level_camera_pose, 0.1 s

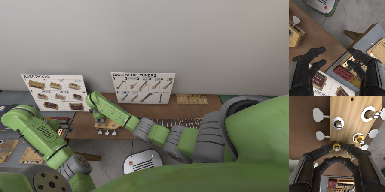R -308 718 274, -20 98 -3, 13 0 -99, 14, tips 18 -15 146, 18 15 147, -18 6 143, -18 -6 143. L -491 648 156, 0 100 0, -78 0 -63, 55, tips 19 36 147, 18 -36 147, -18 -36 147, -18 35 147. Base. Head -16 57. Camera 782, 0 84 54, 100 0 0
R423680318480598497513500401014t500500500i500500500m500500500r500500500 L377662289500600500422500437055t500500500i500500500m500500500r500500500 B500500500 E500500

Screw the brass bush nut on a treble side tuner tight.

R423679321481598508462500408000t500511496i500483493m500494497r500507497
